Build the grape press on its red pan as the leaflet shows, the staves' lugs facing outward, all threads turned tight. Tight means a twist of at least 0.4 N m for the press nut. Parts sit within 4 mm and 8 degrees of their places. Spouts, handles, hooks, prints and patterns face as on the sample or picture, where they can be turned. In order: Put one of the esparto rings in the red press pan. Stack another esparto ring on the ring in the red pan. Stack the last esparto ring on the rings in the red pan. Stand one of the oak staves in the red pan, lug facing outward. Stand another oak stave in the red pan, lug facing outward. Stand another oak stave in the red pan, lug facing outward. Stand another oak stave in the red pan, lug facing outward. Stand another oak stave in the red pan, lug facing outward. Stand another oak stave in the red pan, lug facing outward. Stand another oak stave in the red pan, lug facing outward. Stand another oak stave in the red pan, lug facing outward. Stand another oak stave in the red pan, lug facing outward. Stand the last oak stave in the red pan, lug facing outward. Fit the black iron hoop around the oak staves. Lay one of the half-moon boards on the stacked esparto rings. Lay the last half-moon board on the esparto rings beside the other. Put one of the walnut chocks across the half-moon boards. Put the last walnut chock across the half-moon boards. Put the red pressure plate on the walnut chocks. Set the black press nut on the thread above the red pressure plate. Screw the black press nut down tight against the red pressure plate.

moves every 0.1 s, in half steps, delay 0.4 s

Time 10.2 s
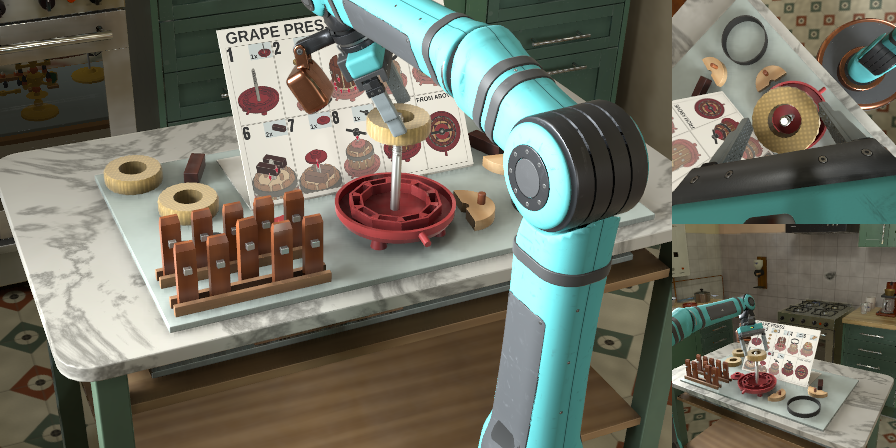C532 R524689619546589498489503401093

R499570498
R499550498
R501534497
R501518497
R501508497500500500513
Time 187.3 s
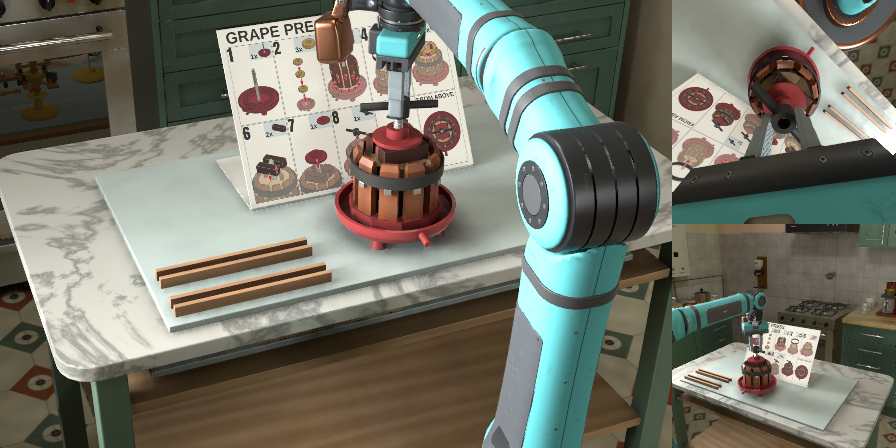C532 R523684620500600499472499404030

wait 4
R502498499500544500500
R502498499500590500500
R502498499500622500500
R501498497500626500500
R501498497500626500500
R501498497500620500500
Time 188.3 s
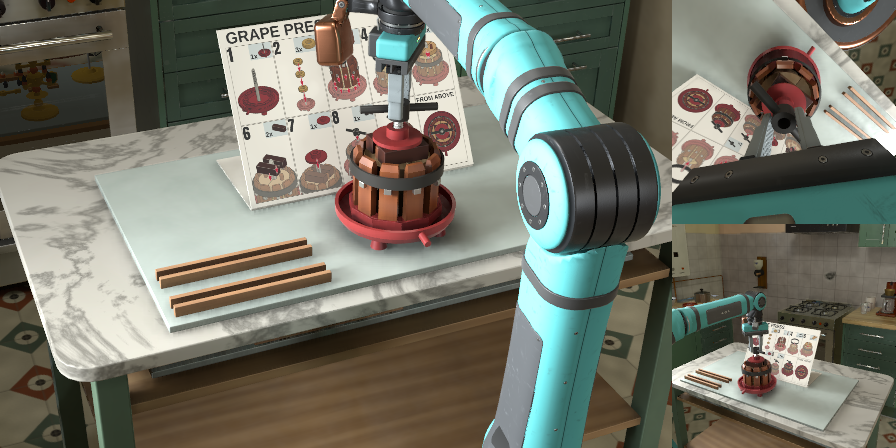C532 R523685619500600500466500406030

R501498497500584500500
R501498497500542500540
R502498499500512500540
R502498499500502500540
R499498498500498500540
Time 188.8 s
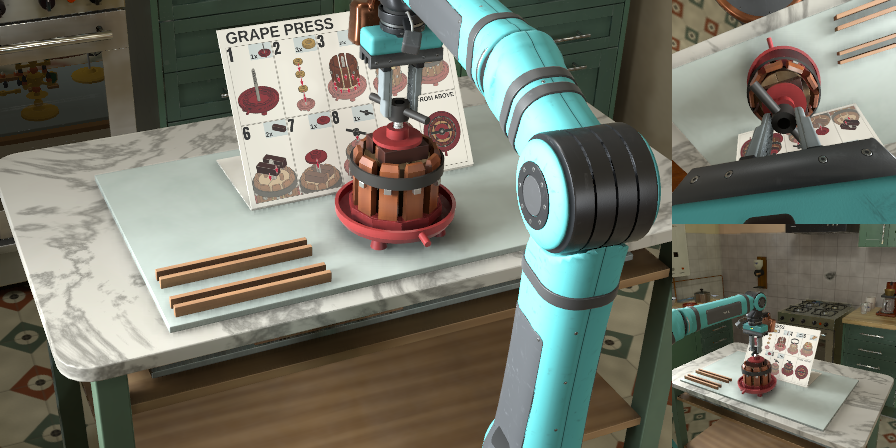C532 R523685620500600500403500477030

R499498498500498500536
hold
hold
hold
R514498511502500499500
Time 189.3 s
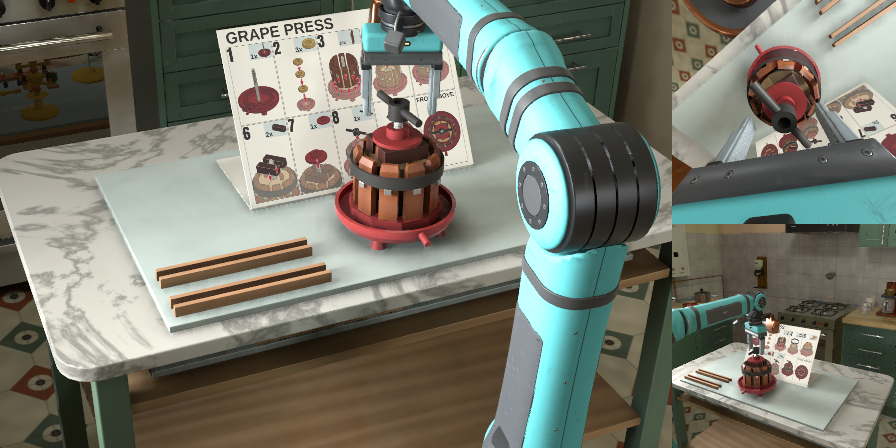C532 R523685620500600500400500495095

R530496528
R545496545
R554496549
R564498542
R573500526
R577500501
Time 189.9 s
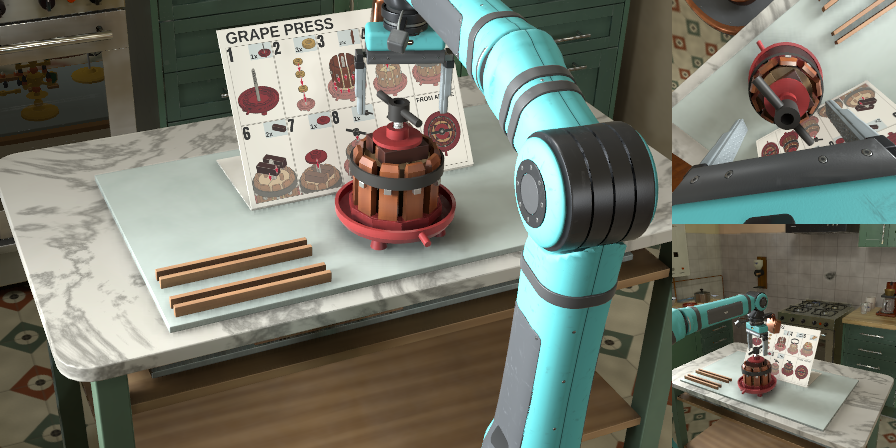C532 R525685622500600500400500495110

R573498476
R558498451
R540498433
R512498422500502500500
R487498421
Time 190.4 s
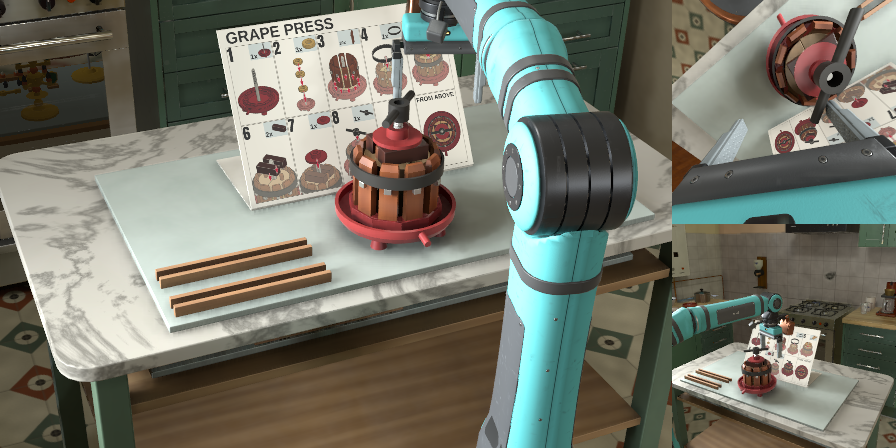C532 R540685630500600500400500495110

R459498433
R442498451
R428500478
R425500502500500500500
R432500530
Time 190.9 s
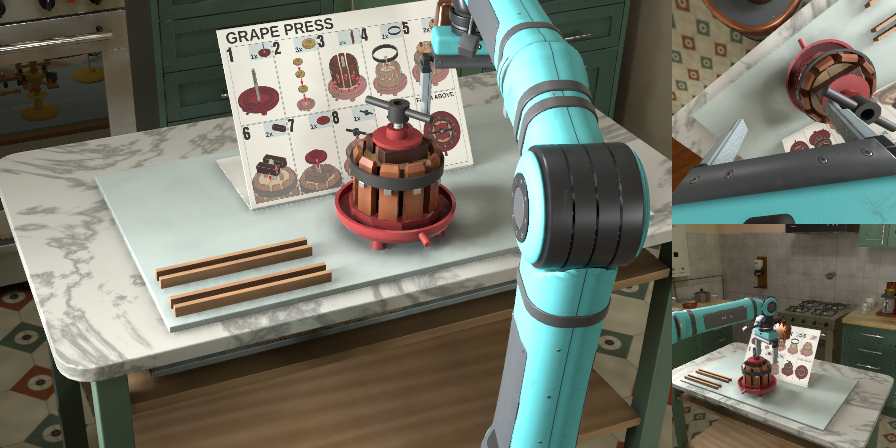C532 R547685616500600500400500496110

R447500551
R472500568
R495498574
R525498568
R549498556
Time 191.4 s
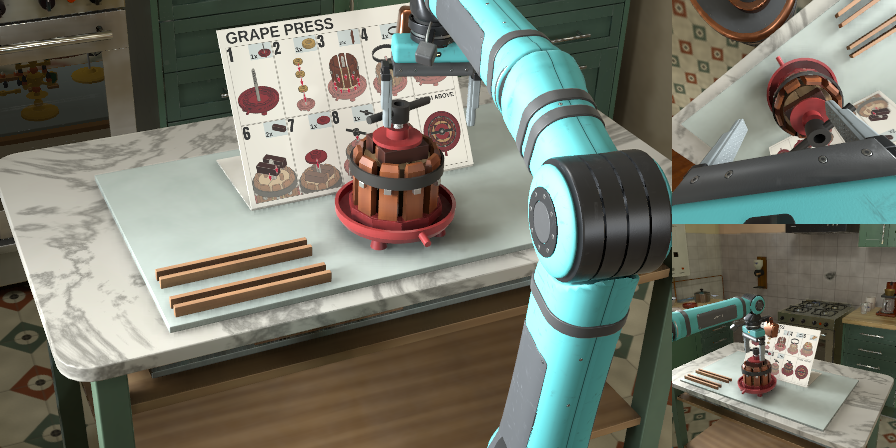C532 R532686612501600500400501496110

R566498534
R575500511
R574500483502502499500
R566498458
R544498437
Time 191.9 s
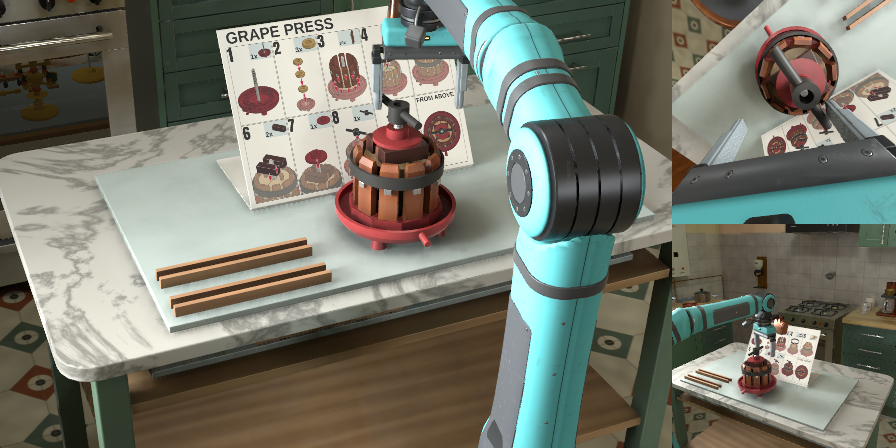C532 R532686628500600500400500496110

R523498426
R492500423
R470498428
R445498445
R432500467
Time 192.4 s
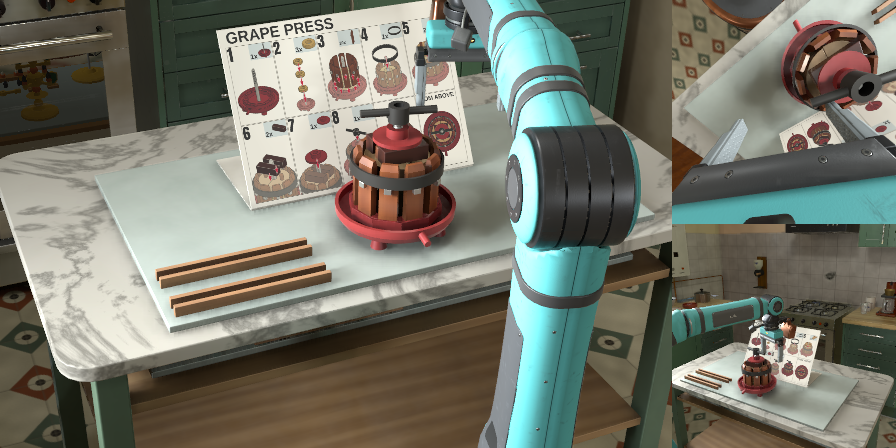C532 R547686624500600500400500497110

R424500496
R428500521498500501500
R443500547
R463498564
R490500572
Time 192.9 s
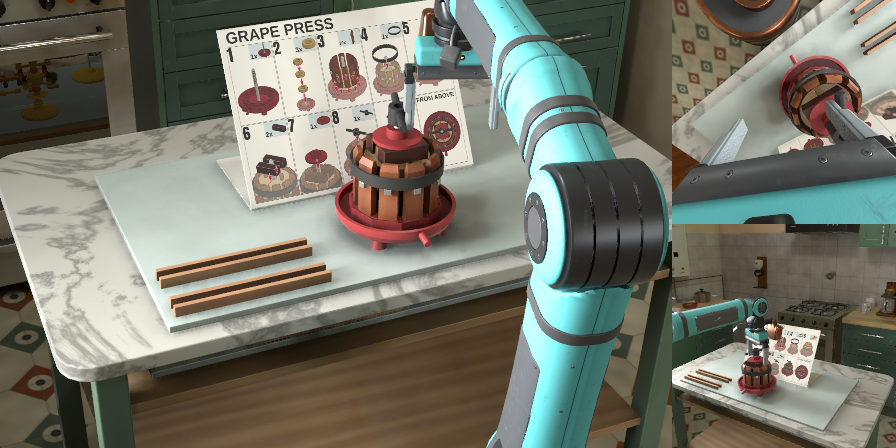C532 R540686610501600501400501497110

R516498571
R541500560
R562498543
R573498517502502499500
R577498492
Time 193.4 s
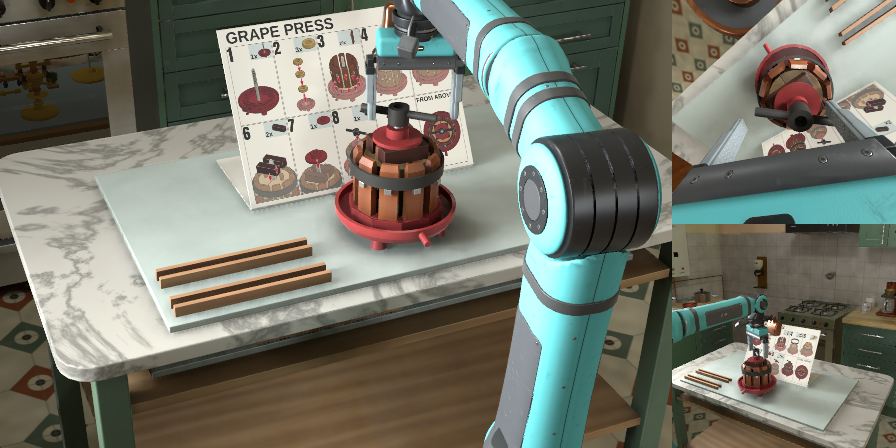C532 R528687621500600500400500497110

R567498464
R553498444
R528500427
R505500421500500500500
R475500425
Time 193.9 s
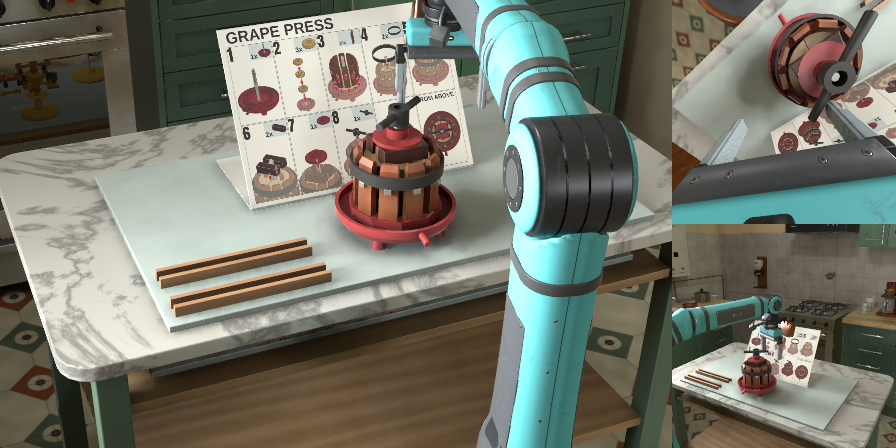C532 R541687629500600500400500498110

R451498439
R434498462
R426498486
R427500515
R436500537
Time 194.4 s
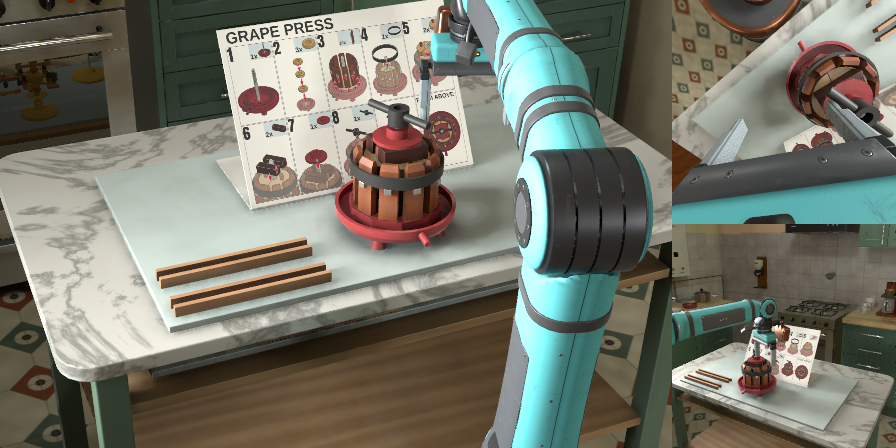C532 R546687614500600500400500498110

R457500557
R480500571500502500500
R510500573
R533500566
R557498547501500502500
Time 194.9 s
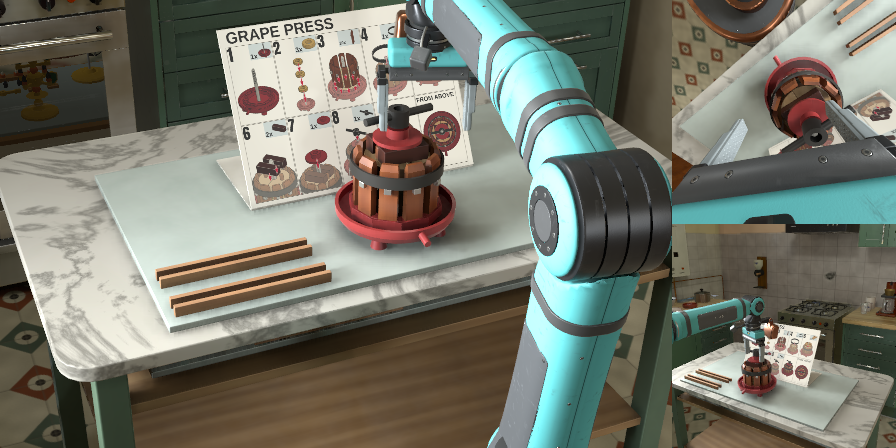C532 R531687613501600500400501498110

R572498526
R576498500
R572498475
R556498447
R538498434
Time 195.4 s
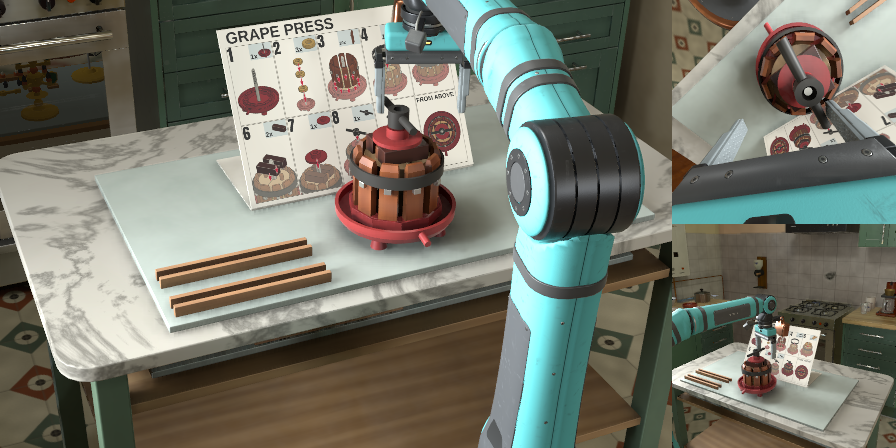C532 R533688628500600500400500498110

R515498432
R501498444
R495498464
hold
hold
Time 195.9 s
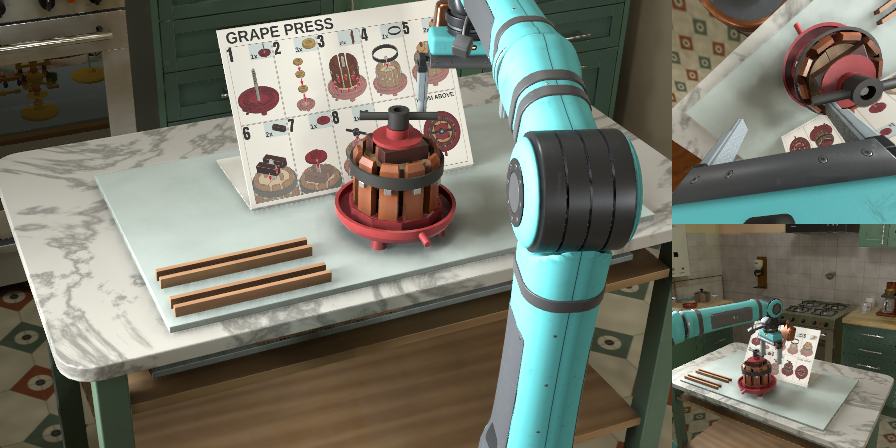C532 R547688622500600500400500499110

hold
R499498498500502500500
hold
hold
R501482497
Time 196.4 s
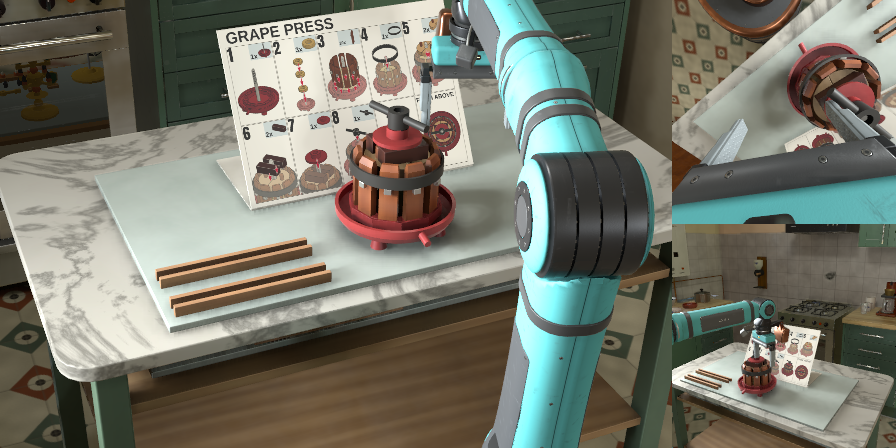C532 R547688615500600500400500499110

R495466498
R471456504
R440460510
R410472517
R396490517
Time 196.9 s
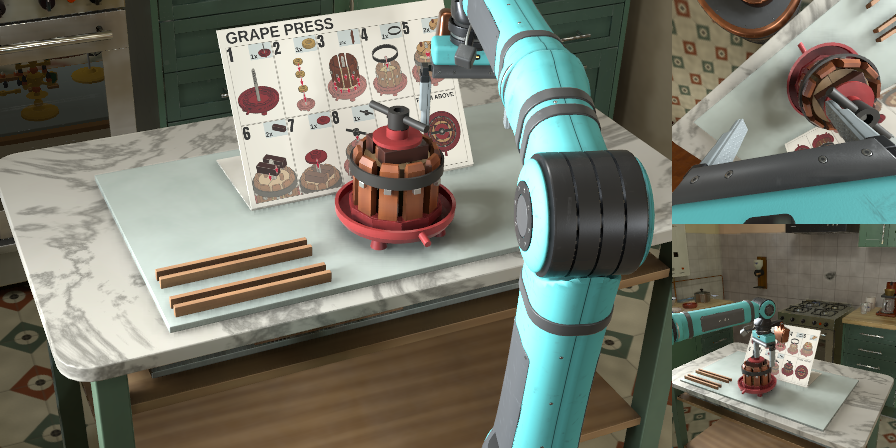C532 R547687615500600500400500499110

R404512515
R425530511
R455536505
R482534500
R497524499
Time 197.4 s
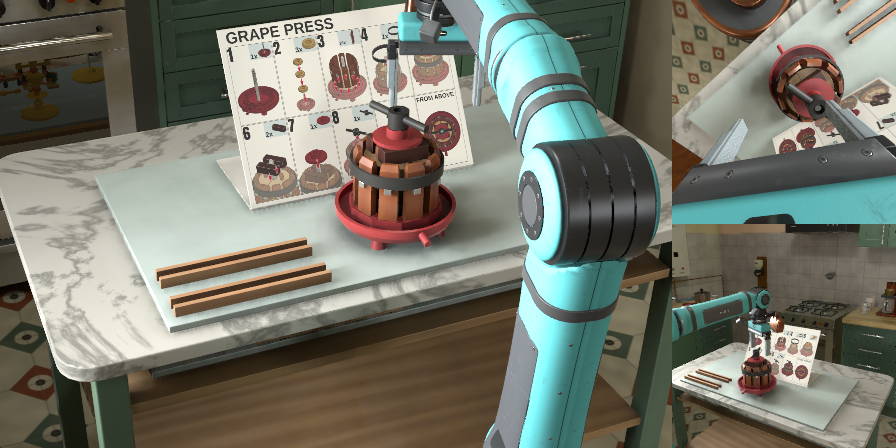C532 R533680618501600500400501499110

R501512497
R501504497
hold
hold
R502498499500500500460
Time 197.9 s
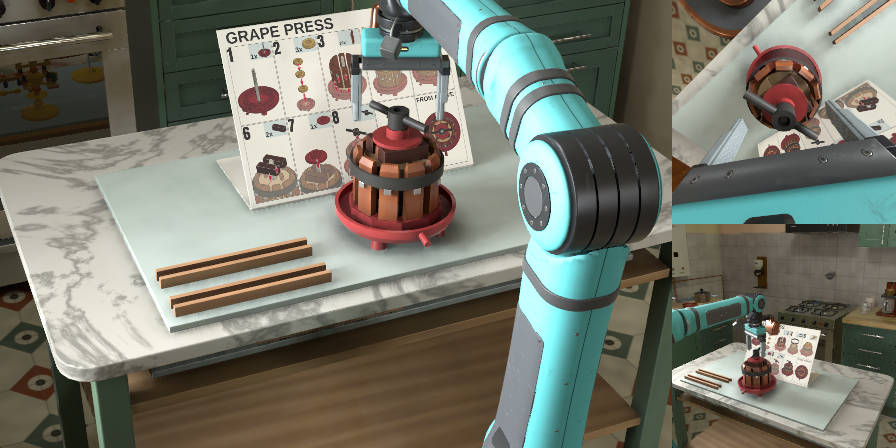C532 R523687619500600500400500500110

R502498499500500500460
R500498500500500500460
R499498498500500500460
R501498497500500500460
R501498497500500500460
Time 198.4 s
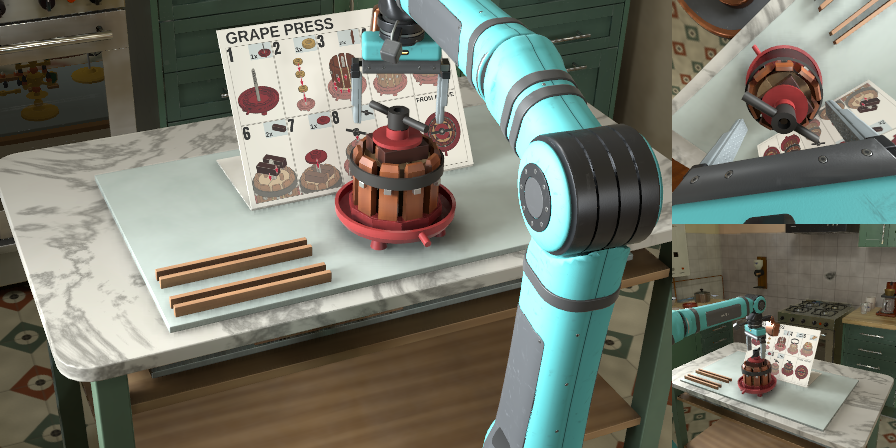C532 R523688619500600500400500499102

hold
hold
hold
hold
R501498497500528500500
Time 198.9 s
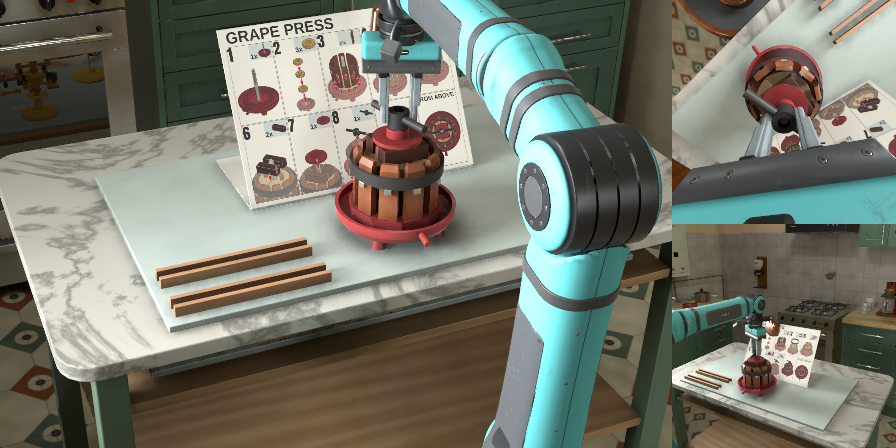C532 R523688620500600500400500500031

R501498497500558500500
R501498497500578500500
R501498497500580500500
R501498497500582500500
R501498497500582500500
R501498497500582500500
R501498497500580500500
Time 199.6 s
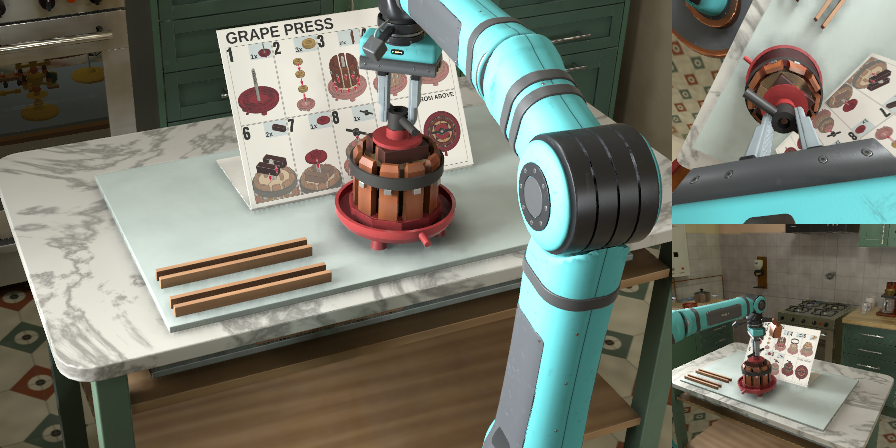C532 R523688620500600500406500534031

R501498497500572500500
R501498497500562500500
R501498497500556500500
R501498497500556500500
R501498497500556500500
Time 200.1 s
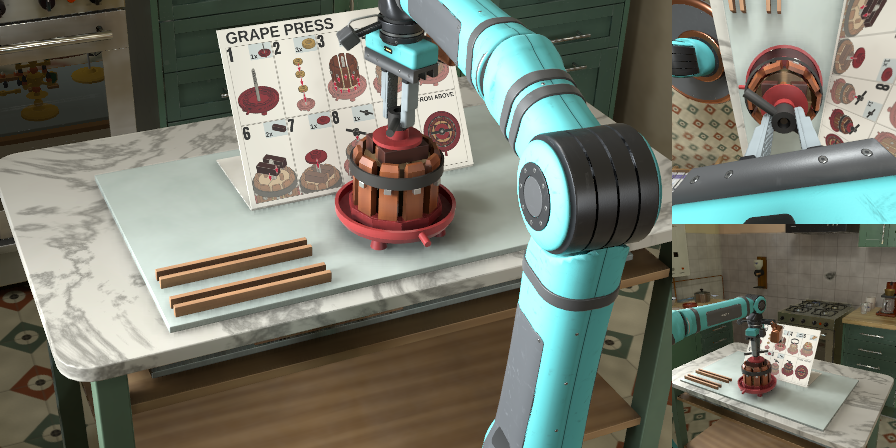C532 R523688620500600500445500584031

R501498497500554500500
R501498497501554502500
R501498497501554502500
R501498497501554502500
R501498497501554502500
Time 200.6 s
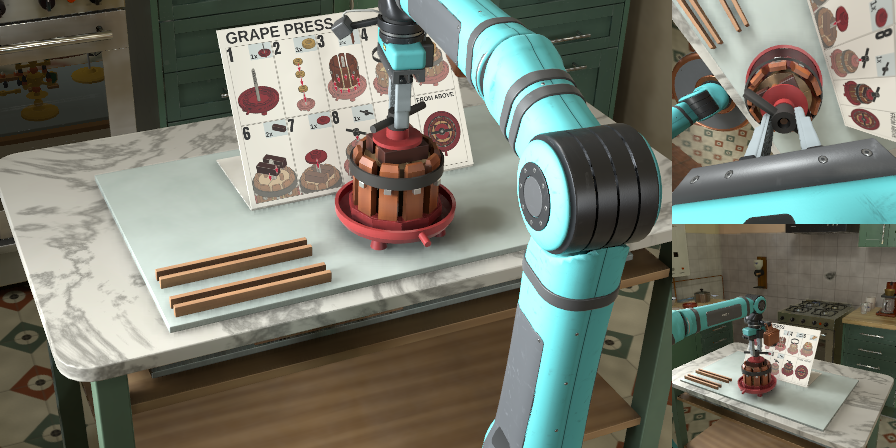C532 R523688619500600500484500599031

R501498497500554500500
R501498497500496500500
hold
hold
hold
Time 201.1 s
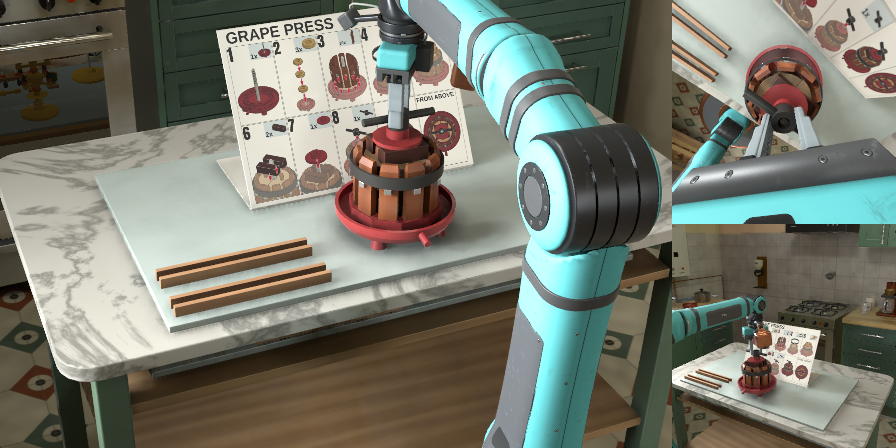C532 R523689619500600500530500595030

hold
R501498497500512500500
R501498497500526500500
R501498497500534500500
R501498497500532500500
R501498497500522500500
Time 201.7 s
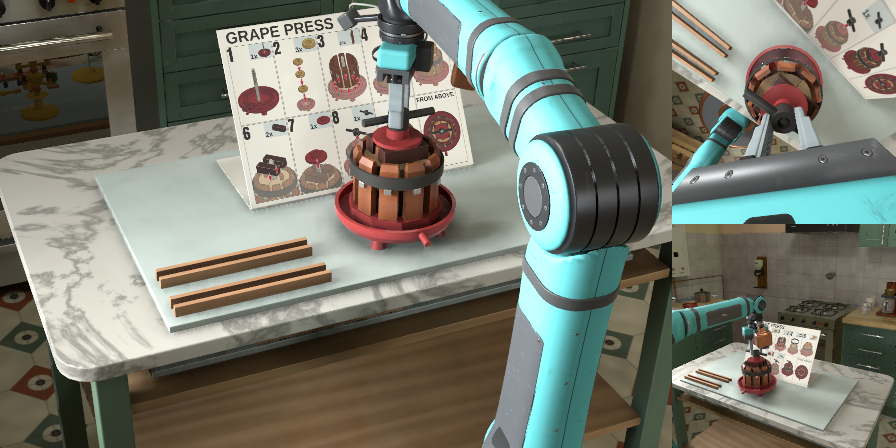C532 R523689619500600500525500597030

hold
hold
hold
R501498497500500500500
hold
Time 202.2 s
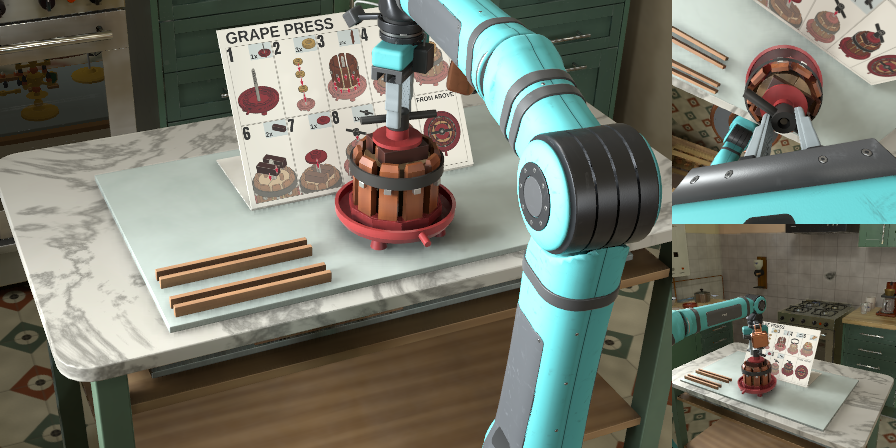C532 R523689619500600500542500591030

hold
hold
R501498497500500500529
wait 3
R499492498
R499478498500504500500
R502460495
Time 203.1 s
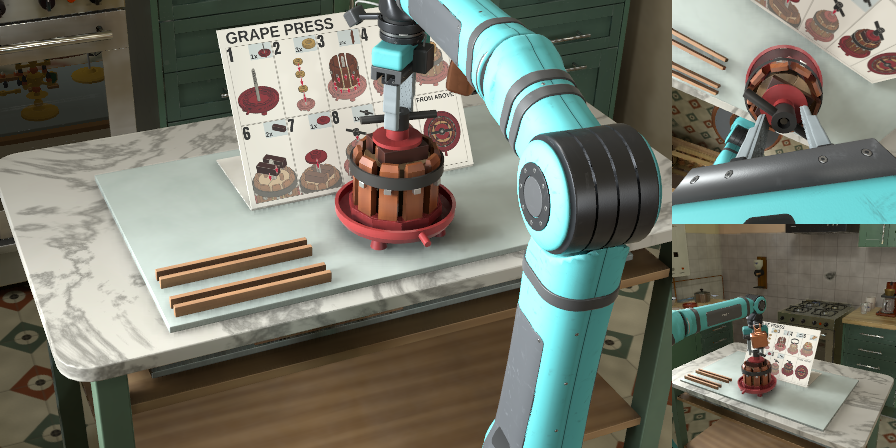C532 R523689619500600500543500590056

R507438483
R511424465
R517422444
R519430432
R520442434
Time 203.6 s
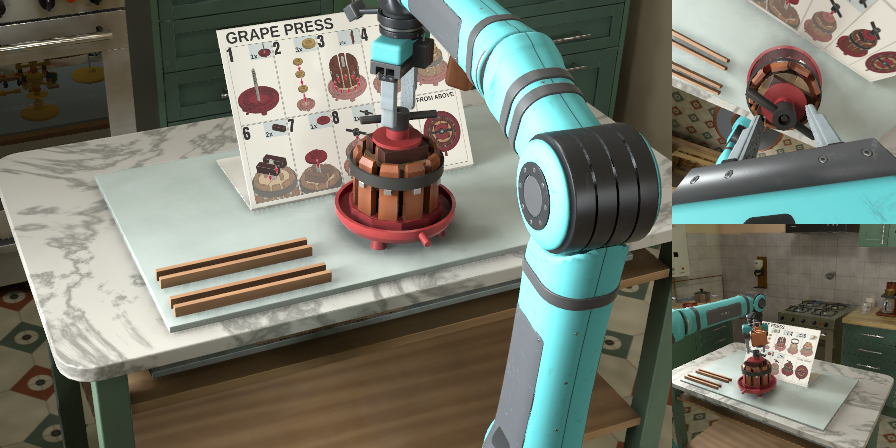C532 R523685619500600500544500590059

R516458447
R511474463
R506484477
R504492487
R503496492
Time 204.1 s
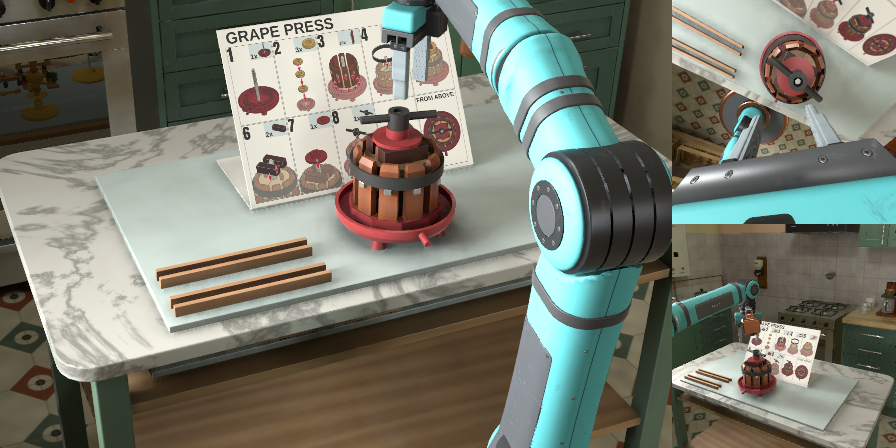C532 R526670608500600500544500590059

hold
hold
hold
R497508513
R491518531500498500500
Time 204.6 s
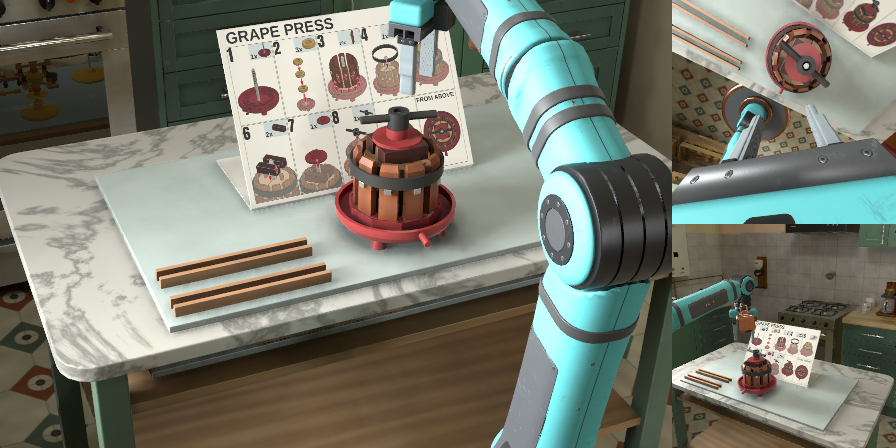C532 R528666603500600500544500590059

R483540556500496500500
R480558571
R480574571500496500500
R484578557
R491568531
R496552511503500501500
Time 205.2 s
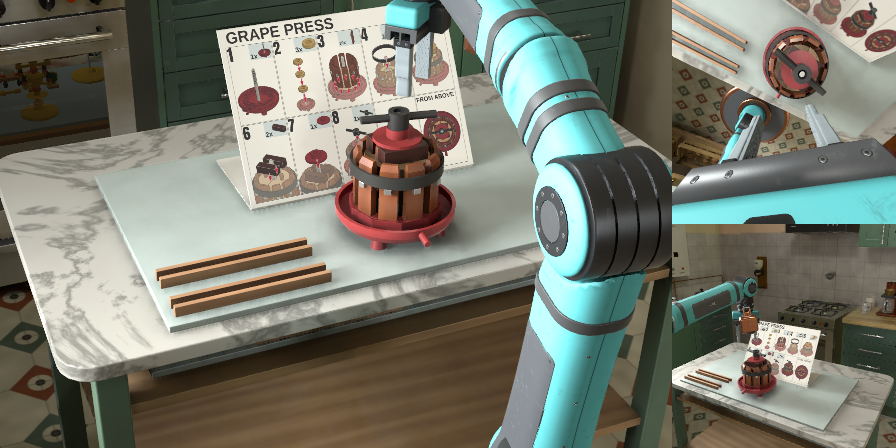C532 R526669608500600500543500590059

R500532500
R501518497
hold
hold
hold
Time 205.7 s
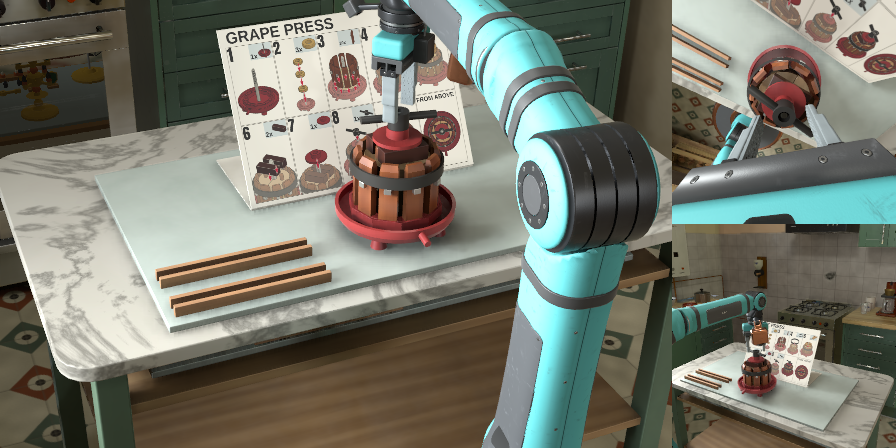C532 R523686619500600499541501591059

R501498497500500500460
R499498498500500500460
R499498498500500500460
R502498499500500500466
hold
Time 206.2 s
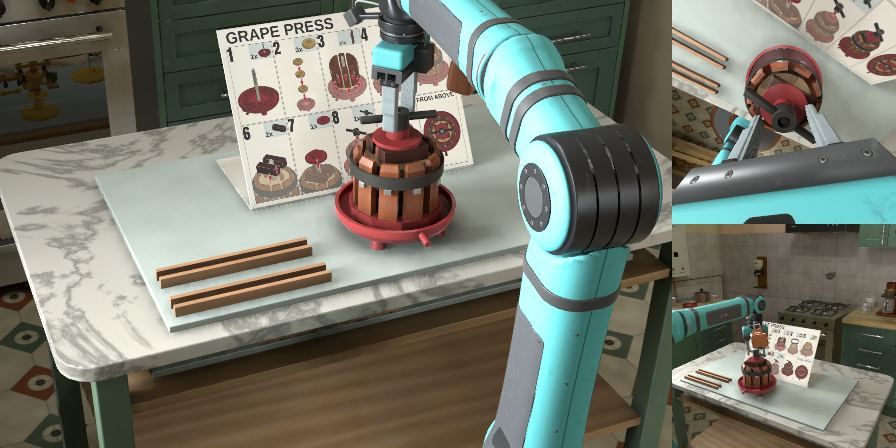C532 R523688619500600500542500591059

R501498497
R501498497500494500500
R501498497500486500500
R501498497500476500500
R501498497500474500500
R501498497500478500500
hold
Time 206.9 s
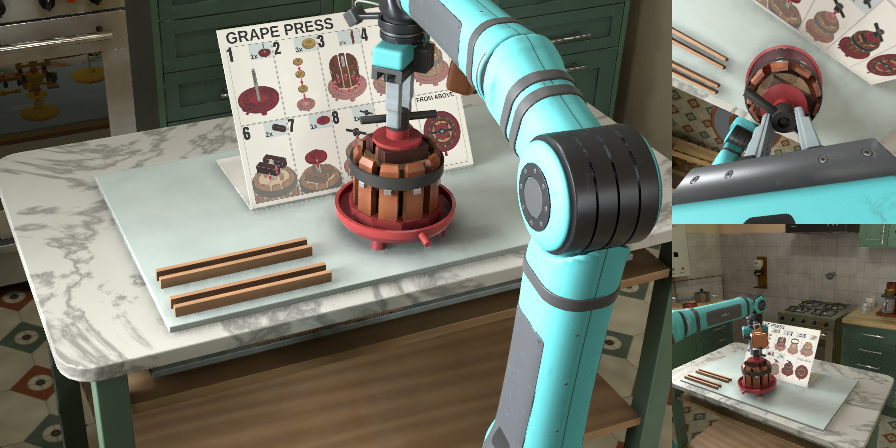C532 R523688619500600500541500591030

hold
hold
hold
hold
R501498497500504500500
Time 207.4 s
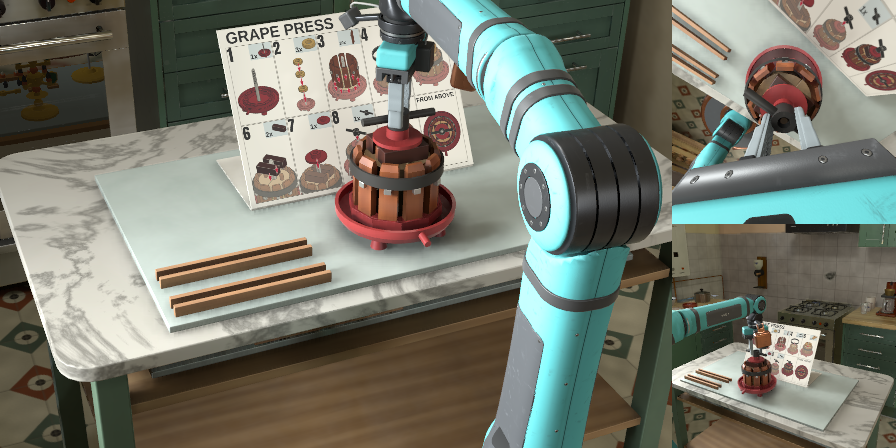C532 R523688619500600500528500596030

R501498497500512500500
R501498497500516500500
R501498497500518500500
hold
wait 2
R501498497500506500500
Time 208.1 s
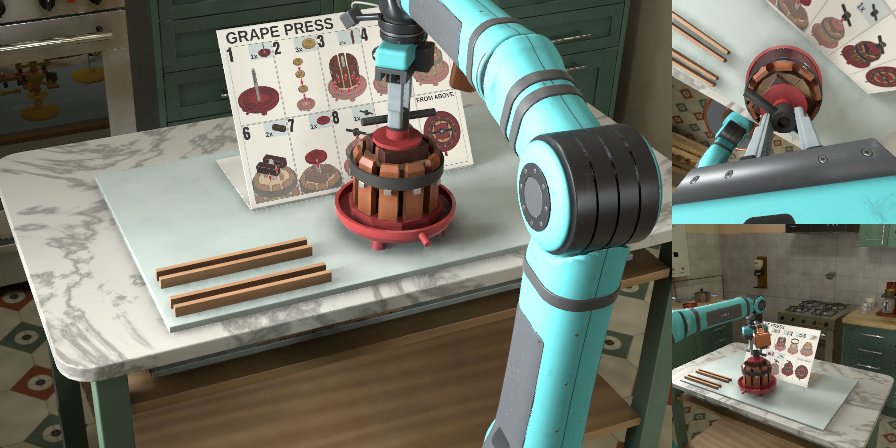C532 R523688619500600500532500595030

R501498497500508500500
hold
hold
hold
R501498497500500500500
hold
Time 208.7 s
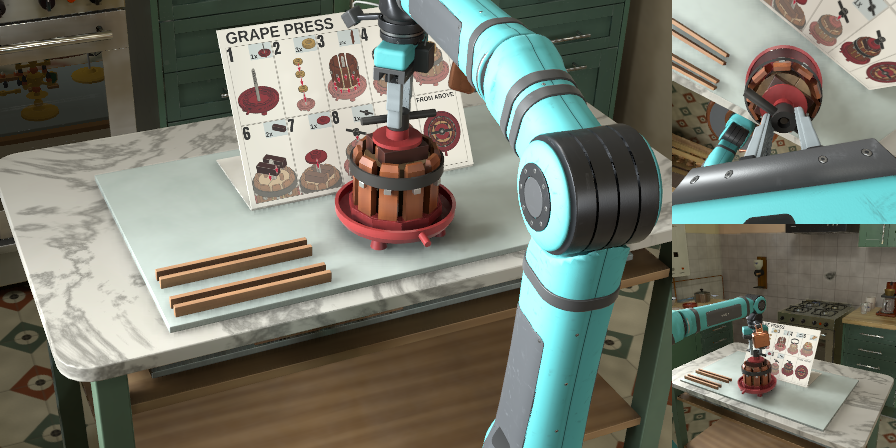C532 R523688619500600500536500593030

hold
hold
R501498497500500500529
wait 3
R499492498500502500500
R499478498500504500500
R502458495
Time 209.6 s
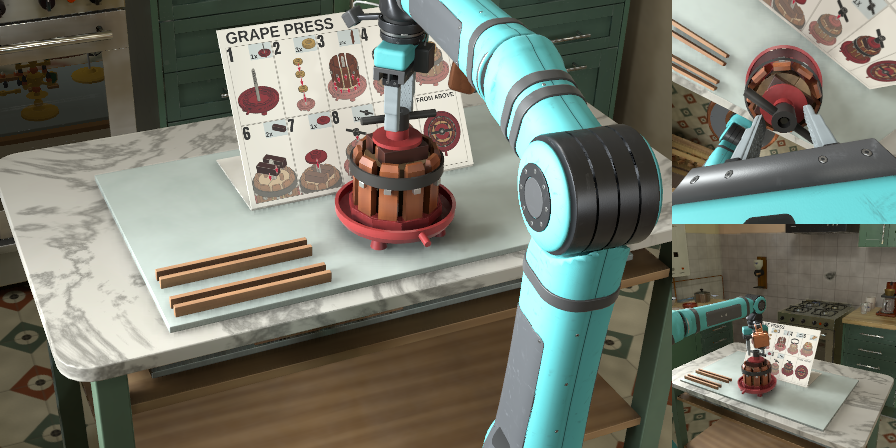C532 R523688619500600500537500593060

R507438483
R511426465
R517424444
R519430432
R518442435
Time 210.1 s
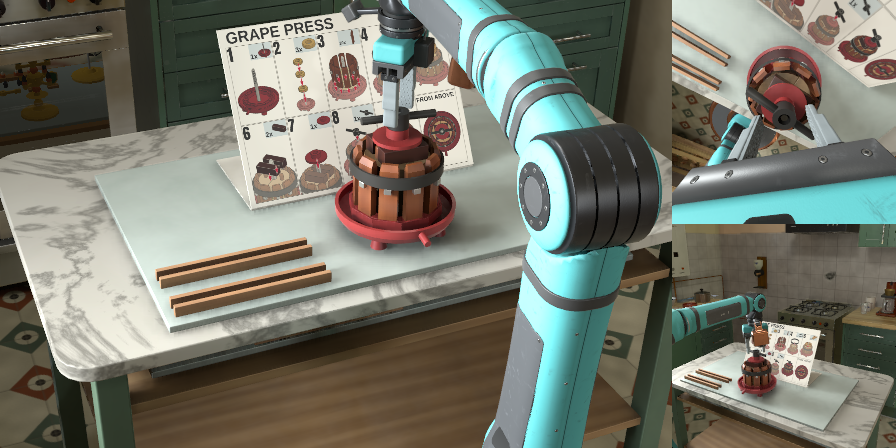C532 R523685619500600500538500592059

R516456447
R511472463
R508484476
hold
R503496492
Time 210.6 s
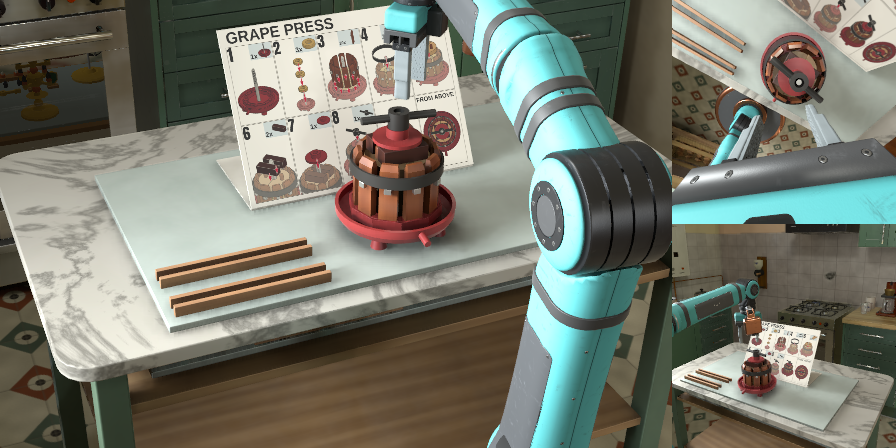C532 R526669608500600500538500592059

hold
hold
hold
hold
hold
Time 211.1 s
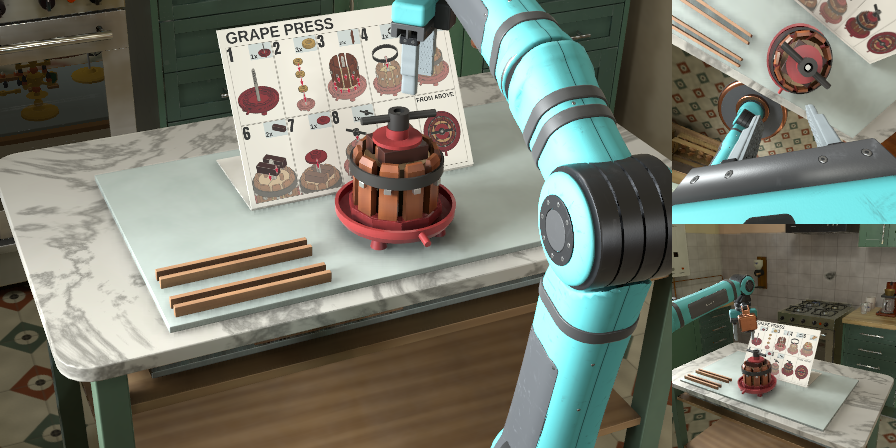C532 R528666603500600500538500592059

hold
hold
hold
hold
hold
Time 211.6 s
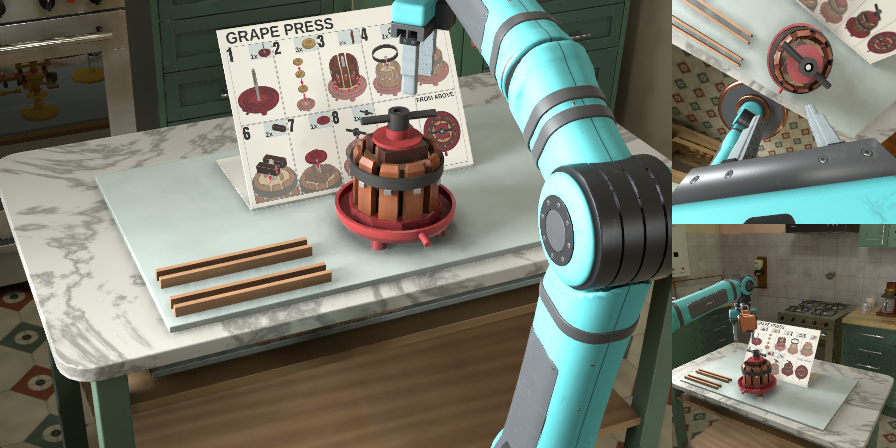C532 R528666603500600500538500592059

hold
hold
hold
hold
hold
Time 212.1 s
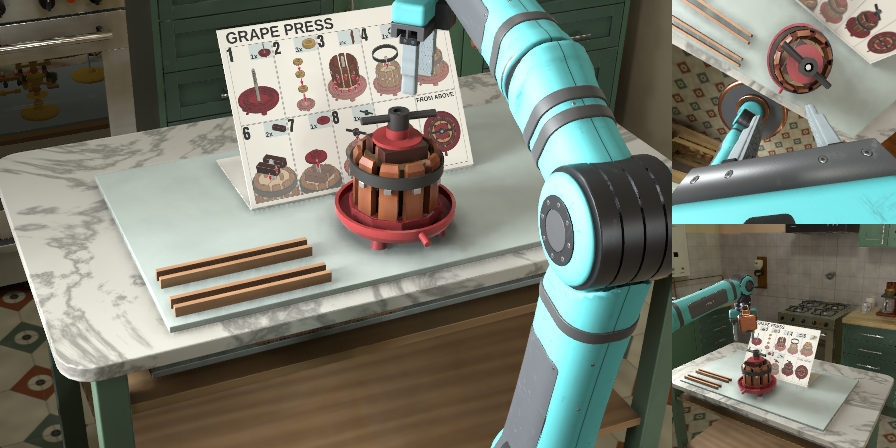C532 R528666603500600500538500592059

done
